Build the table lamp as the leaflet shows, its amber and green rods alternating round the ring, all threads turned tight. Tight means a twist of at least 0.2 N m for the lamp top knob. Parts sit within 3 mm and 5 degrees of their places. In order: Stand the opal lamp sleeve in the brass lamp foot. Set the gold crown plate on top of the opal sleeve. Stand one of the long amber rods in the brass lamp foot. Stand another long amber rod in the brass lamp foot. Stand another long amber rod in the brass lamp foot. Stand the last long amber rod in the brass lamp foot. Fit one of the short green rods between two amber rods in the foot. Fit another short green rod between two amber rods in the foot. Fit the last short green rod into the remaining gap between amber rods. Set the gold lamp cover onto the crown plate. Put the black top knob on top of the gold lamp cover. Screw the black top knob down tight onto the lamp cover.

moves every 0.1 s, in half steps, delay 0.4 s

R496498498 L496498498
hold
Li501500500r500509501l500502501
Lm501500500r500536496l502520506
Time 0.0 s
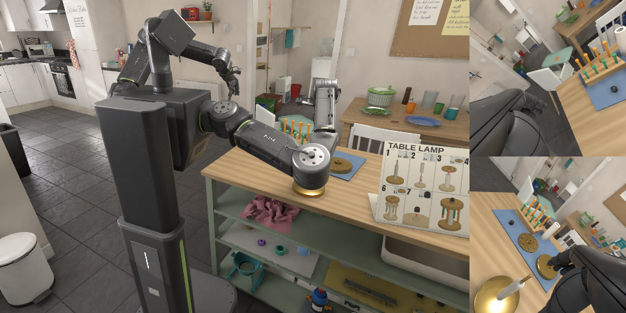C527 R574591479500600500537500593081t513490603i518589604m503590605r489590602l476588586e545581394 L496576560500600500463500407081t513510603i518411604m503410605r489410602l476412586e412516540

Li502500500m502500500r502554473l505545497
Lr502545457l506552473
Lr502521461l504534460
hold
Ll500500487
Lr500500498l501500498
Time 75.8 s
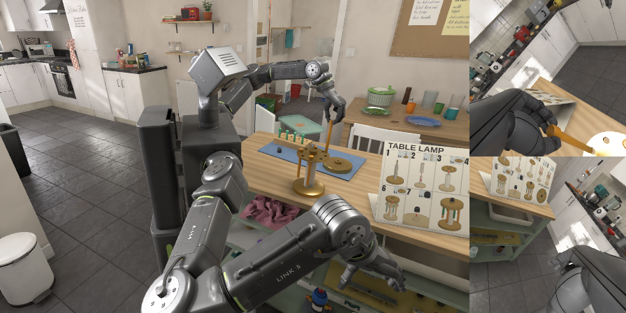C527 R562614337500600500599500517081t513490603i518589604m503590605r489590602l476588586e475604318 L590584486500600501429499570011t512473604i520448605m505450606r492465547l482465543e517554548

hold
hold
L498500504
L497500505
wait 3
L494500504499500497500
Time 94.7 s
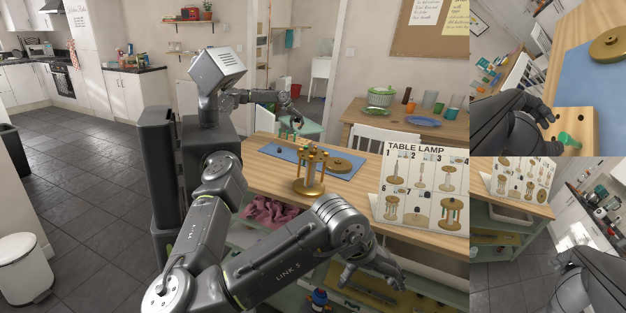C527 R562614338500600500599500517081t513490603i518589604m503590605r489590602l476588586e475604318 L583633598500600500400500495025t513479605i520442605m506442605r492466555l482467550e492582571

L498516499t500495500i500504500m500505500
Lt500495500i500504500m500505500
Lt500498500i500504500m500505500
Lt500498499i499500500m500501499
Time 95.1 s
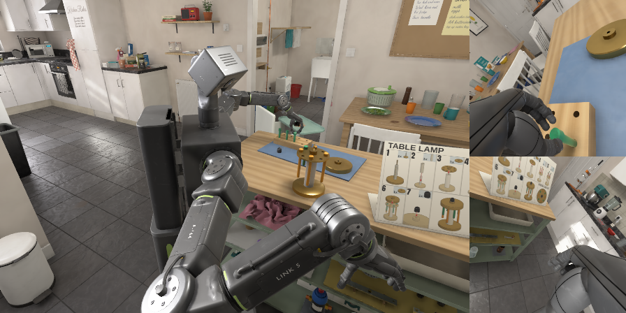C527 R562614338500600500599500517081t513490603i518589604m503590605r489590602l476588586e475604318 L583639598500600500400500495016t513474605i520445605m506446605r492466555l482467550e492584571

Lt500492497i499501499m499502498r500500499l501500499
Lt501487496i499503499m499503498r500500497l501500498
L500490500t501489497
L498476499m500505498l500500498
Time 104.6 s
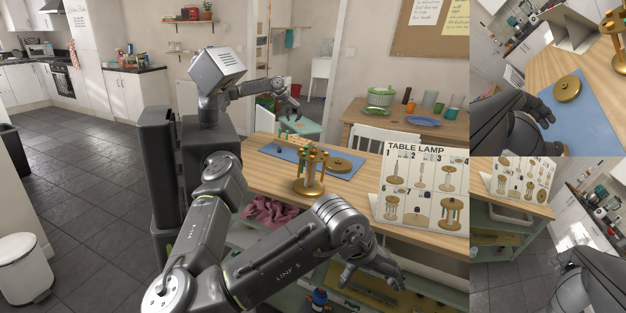C527 R562614338500600500599500517081t513490603i518589604m503590605r489590602l476588586e475604318 L572611575501600499405501532025t513480605i520442605m505442605r492466555l482467550e479581573

L501564567504486500500
L501552540
L498536517
hold
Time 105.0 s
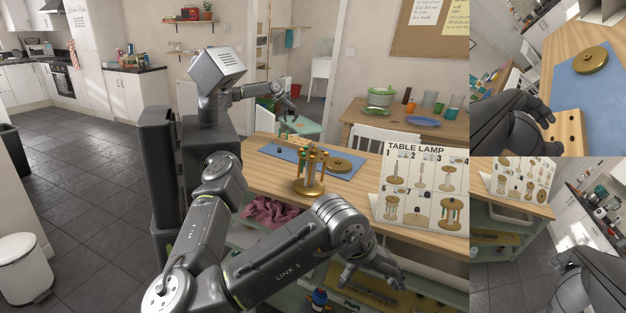C527 R562614338500600500599500517081t513490603i518589604m503590605r489590602l476588586e475604318 L573623599500600498400500509025t513480605i520442605m505442605r492466555l482467550e484583572

hold
hold
hold
hold
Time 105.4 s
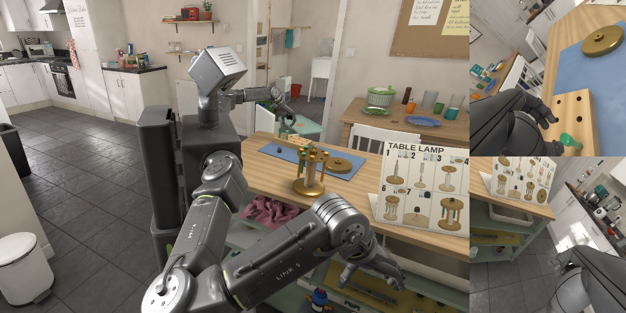C527 R562614338500600500599500517081t513490603i518589604m503590605r489590602l476588586e475604318 L573631606500600500400500505025t513480605i520442605m505442605r492466555l482467550e486584572

hold
hold
L499498497
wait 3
L500506500
L500514500
L501528498e505498498
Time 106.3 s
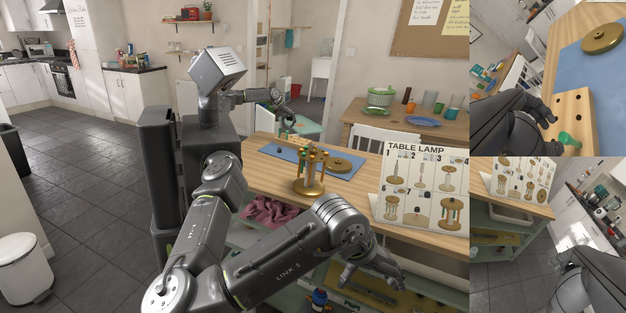C527 R562614338500600500599500517081t513490603i518589604m503590605r489590602l476588586e475604318 L573632606500600500400500505025t513480605i520442605m505442605r492466555l482467550e486584572

L501536498t500496500i500502500m500503500
L498534499t500494500i500504500m500505500
L498528499m500505500
L498516499t500495500i500504500m500505500
L498508499t500495500i500504500m500505500
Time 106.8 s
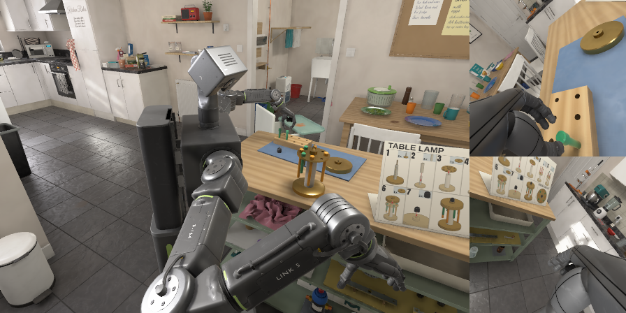C527 R562614338500600500599500517081t513490603i518589604m503590605r489590602l476588586e475604318 L574635606500600500400500505025t513479605i520442605m505442605r492466555l482467550e487585572

Lt499500500i500504501m500501500
Lt500498499i500501500m500501499
Lt500493498i499501499m500503498
Lt501488496i499503498m500505498r500500497l501500498
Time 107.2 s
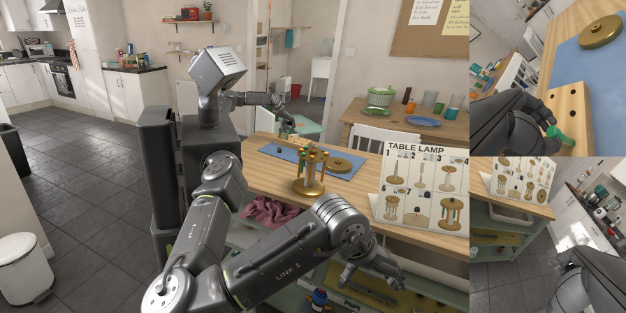C527 R562614338500600500599500517081t513490603i518589604m503590605r489590602l476588586e475604318 L574639606500600500400500505014t513474605i520447605m505448606r492466555l482467550e488585572

L498490499t501489497
L498476499
L498452499i499504499r500500498l501500498
L499432497r500500498
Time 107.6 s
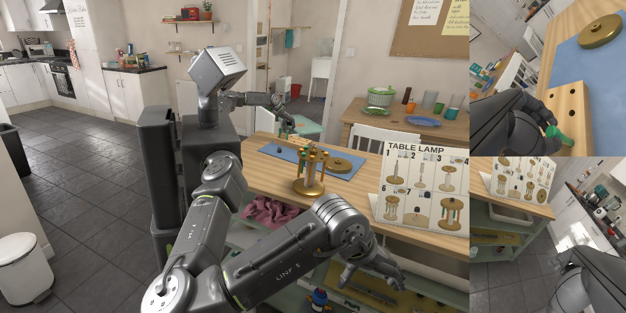C527 R562614338500600500599500517081t513490603i518589604m503590605r489590602l476588586e475604318 L574640606500600500400500505013t513473605i520448605m505448605r492466555l482467550e488585572

L500412487500502500500
L501400471500504500500r500500498l500500498
L502394445500512500500
L504396422500520500500
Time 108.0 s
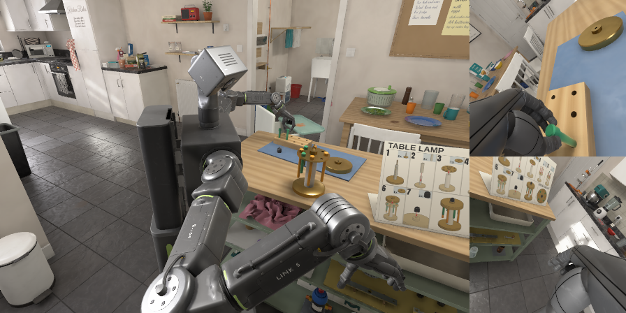C527 R562614338500600500599500517081t513490603i518589604m503590605r489590602l476588586e475604318 L574637606500600500400500505012t513472604i520448605m506448605r492466552l483467548e487585572

L507404403500526500500r500499498l500499498
L506412392499532502500e495474496
L507420384499536502500e507470495
L507426379497538501500e508470493
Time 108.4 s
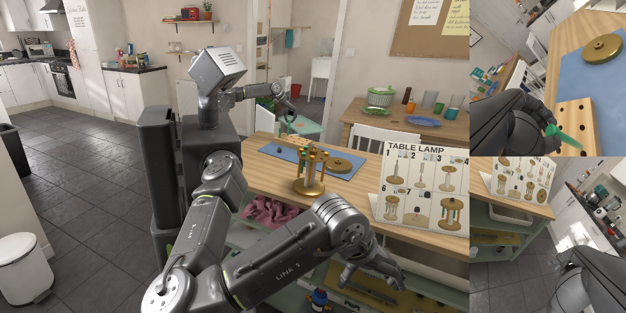C527 R562614338500600500599500517081t513490603i518589604m503590605r489590602l476588586e475604318 L574619600500600500400500509012t513472604i520447605m506448605r492466550l483467545e485581572

L507434375498538499500t500491498r499499499l500499499
L507438370498538499500
L508444368499538502500
L509446367499538502500
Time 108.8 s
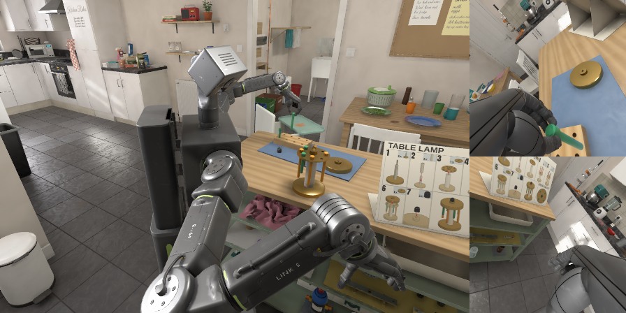C527 R562614338500600500599500517081t513490603i518589604m503590605r489590602l476588586e475604318 L575606585500600501403500524012t513472604i520447605m506448605r492466548l482466543e484577571

L509452367497538501500e535464483
L510454365497538501500e536462480
L508460364497538501500e543460476
L509464362498538499500e548464474
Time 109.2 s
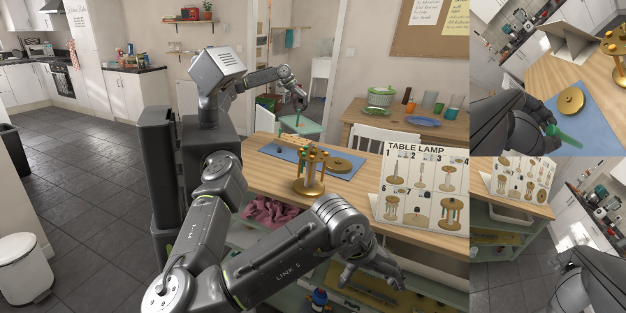C527 R562614338500600500599500517081t513490603i518589604m503590605r489590602l476588586e475604318 L577595563500600501410500544012t513472605i520448605m506448605r491465547l482465543e487573570

L509468362498538499500e552464470
L510472360497536501500e557466465
L508478359497536501500e561466461
L509484358497538501500e563470457
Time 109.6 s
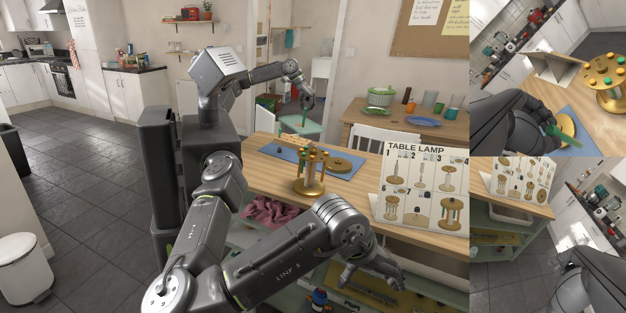C527 R562614338500600500599500517081t513490603i518589604m503590605r489590602l476588586e475604318 L579587541500600501422499562012t513472605i520448605m506448605r491465547l482465543e493567567

L508494359498538499500e567474453
L510504360498536499500e569480449
L508522364498532499500e566488450
L507540375497528501500e563496453
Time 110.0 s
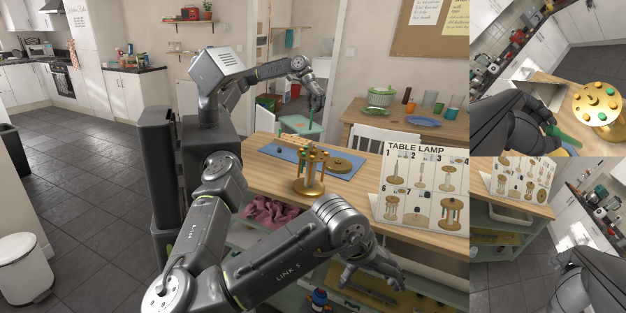C527 R562614338500600500599500517081t513490603i518589604m503590605r489590602l476588586e475604318 L581582518500600501437499578012t513472605i520448605m506448605r491465547l482465543e502561561

L505556402497520501500e550506466
L502566432498514499500e536514480
L500560462e521518493
L497546483e512516499
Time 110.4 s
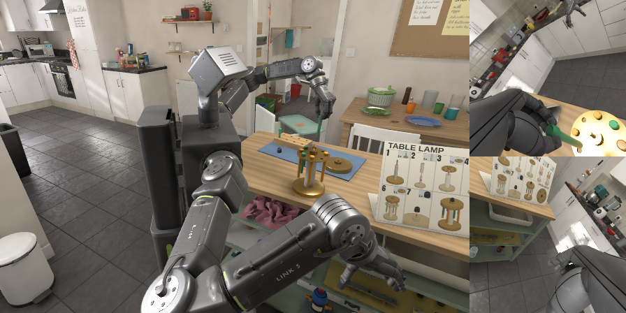C527 R562614337500600500599500517081t513490603i518589604m503590605r489590602l476588586e475604318 L583583492500600501456499590012t513472605i520448605m506448605r491465547l482465543e516556551

L498526495
hold
L497504501498500499500
L497500501
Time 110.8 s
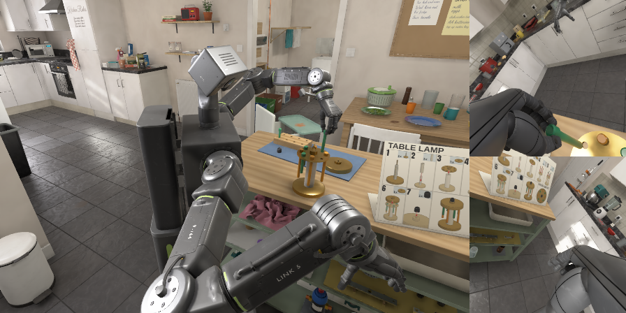C527 R562614337500600500599500517081t513490603i518589604m503590605r489590602l476588586e475604318 L584592481500600501463499593012t513472605i520448605m506448605r491465547l482465543e520558549

hold
hold
hold
hold
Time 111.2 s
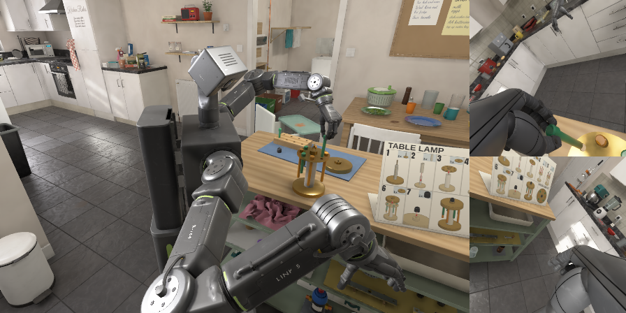C527 R562614337500600500599500517081t513490603i518589604m503590605r489590602l476588586e475604318 L584596480500600500463500593012t513472605i520448605m506448605r491465547l482465543e521559549

L496500505
hold
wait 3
L498502504498500499500
L497506505
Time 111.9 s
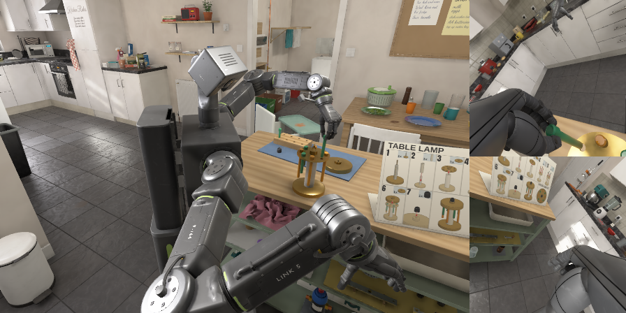C527 R562614337500600500599500517081t513490603i518589604m503590605r489590602l476588586e475604318 L584596480500600500463500593012t513472605i520448605m506448605r491465547l482465543e520559549

L497512505496500498500
L496516505
L496518503
L497518501
hold
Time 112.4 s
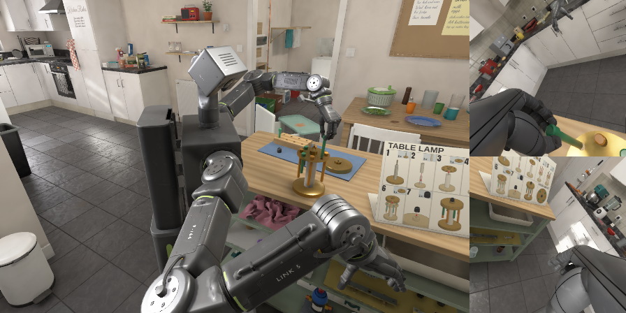C527 R562614337500600500599500517081t513490603i518589604m503590605r489590602l476588586e475604318 L584597481501600499463501593012t513472605i520448605m506448605r491465547l482465543e520560550

hold
hold
hold
L496508503
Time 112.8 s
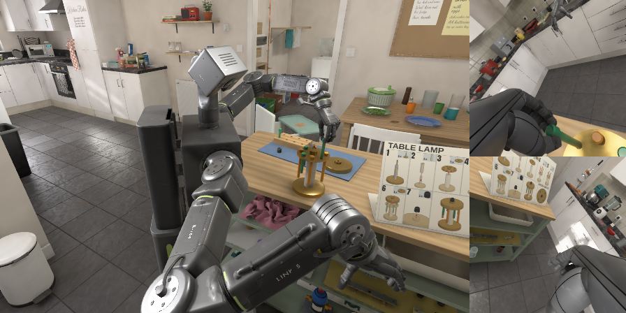C527 R562614337500600500599500517081t513490603i518589604m503590605r489590602l476588586e475604318 L583600481501600498464502593012t513472605i520448605m506448605r491465547l482465543e520562551

L496520503
L496542503
L497562501e505518504
L497570501
L497566501
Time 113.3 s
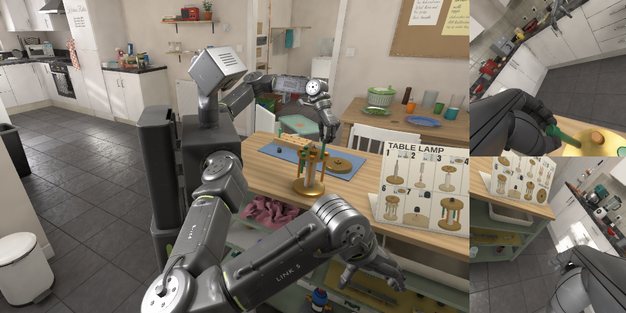C527 R562614337500600500599500517081t513490603i518589604m503590605r489590602l476588586e475604318 L583601481501600499463502593012t513472605i520448605m506448605r491465547l482465543e520562551

L494550499
L491534500t500493498i500504499m499504499
L491520500t500498500i500501500m500501500
L491512500t500501500i500499500m500499500
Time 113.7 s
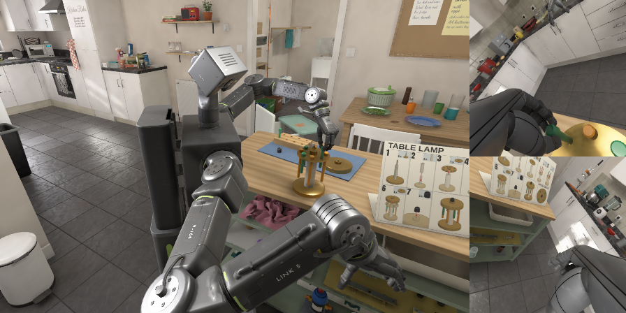C527 R562614337500600500599500517081t513490603i518589604m503590605r489590602l476588586e475604318 L584611481501600498463502593012t513472605i520448605m506448605r491465547l482465543e521566552

L494508499t500501500i500498500
Lt500502500i500498500m500498500
Lt500502500i500497500m500497500
Lt501504500m500496500
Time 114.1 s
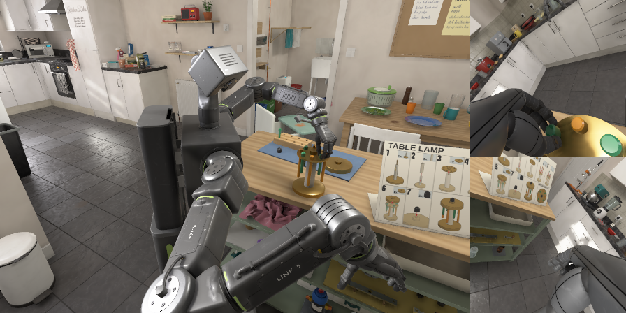C527 R562614337500600500599500517081t513490603i518589604m503590605r489590602l476588586e475604318 L583616480501600498463502593012t513473605i520447605m505448606r491465547l482465543e521568553

Li500499500m500498500
Lt501504500
L496500503t501504500
Lt501504500
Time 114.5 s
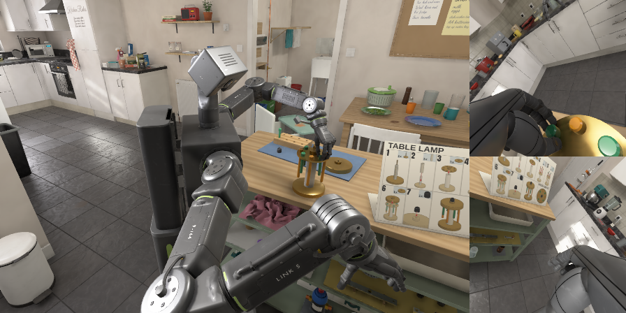C527 R562614337500600500599500517081t513490603i518589604m503590605r489590602l476588586e475604318 L582617480501600499463502593017t512475605i520445605m505445606r491465547l482465543e521568553

L496494503
L497486501
L497466501r500500501l500500501
L498446504t500499500r500500503l501502502
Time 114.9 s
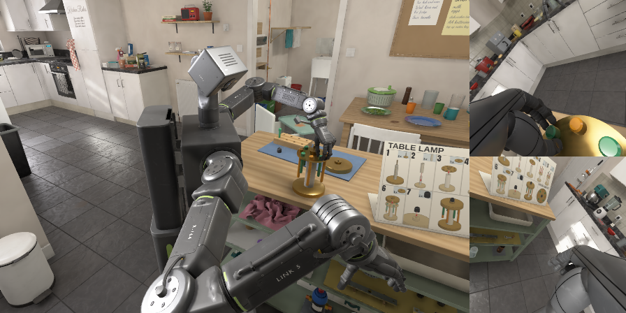C527 R562614337500600500599500517081t513490603i518589604m503590605r489590602l476588586e475604318 L582617480501600499463502593021t513477604i520444605m505444606r491465547l482465543e521568553

L497428516500498500500t499501500i500498500m500498500r500501503l500501503e484472501
L493418537500496500500t499500500r500501506l501502504e474470507
L488422565500490500500l500501505
L483434594500482500500
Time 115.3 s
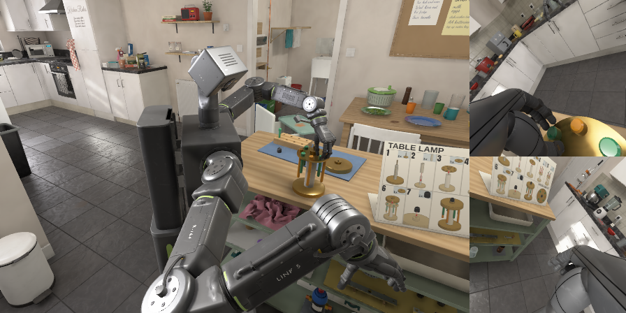C527 R562614337500600500599500517081t513490603i518589604m503590605r489590602l476588586e475604318 L582614480501600498463502593023t513479604i520444605m505444606r491465548l482465543e520567553

L480452619500476500500r500500502
L478468632502472501500e424512547
L478484636502470501500e423518545
L478494638502468501500e425520539
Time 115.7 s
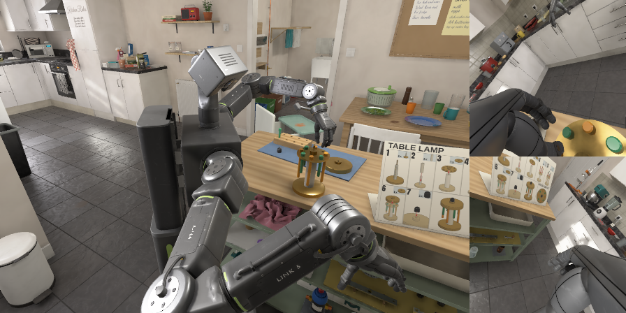C527 R562614337500600500599500517081t513490603i518589604m503590605r489590602l476588586e475604318 L582603485501600499461502592025t513479604i520442605m505442606r491466553l482467547e516563554

L478502638502466501500
L478510638502466501500
L479516639502466501500
L479520639501466503500
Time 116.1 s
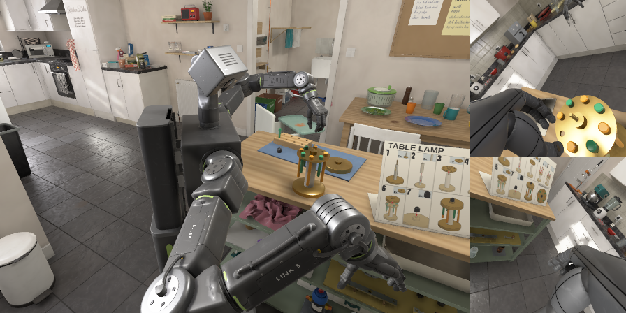C527 R562614338500600500599500517081t513490603i518589604m503590605r489590602l476588586e475604318 L579596506501600499448502585025t512479605i520442605m505442606r491466555l482468549e504565563

L478524638501466503500
L478526638502466501500
L478530636502466501500
L478532636502466501500e463524509
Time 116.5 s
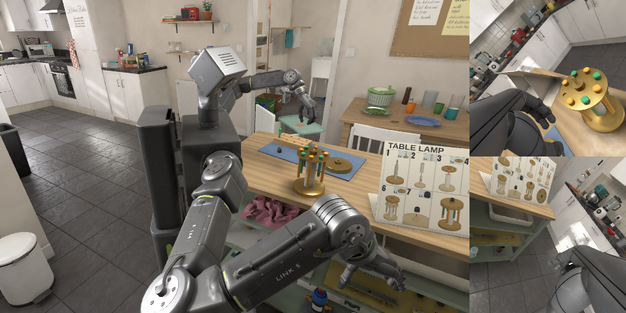C527 R562614338500600500599500517081t513490603i518589604m503590605r489590602l476588586e475604318 L575598532502600499430502572025t512479605i520442605m505442606r491466555l482468550e489573570

L479534634502466501500e466520506
L479538634504466502500
L478542632504466502500
L478544632502468501500
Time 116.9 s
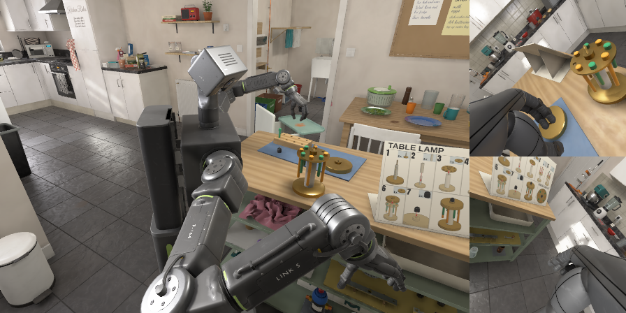C527 R562614338500600500599500517081t513490603i518589604m503590605r489590602l476588586e475604318 L572602555501600499418502557025t512479605i520442605m505442606r491466555l482468550e482579572

L479548630502466501500
L480552628502466501500
L479558625502468501500
L481564622504472502500
